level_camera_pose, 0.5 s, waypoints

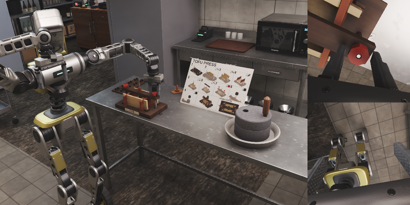R -482 501 1260, 0 100 0, -68 0 -73, 110. L -41 772 1673, 0 100 -1, 90 0 -43, 42. Base. Camera 1760, -3 45 89, 100 6 0
R380625565500600500432500427110 L490693668500600499590500457042 B500500500

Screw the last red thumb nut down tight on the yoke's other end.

L490693668501600500579500562042
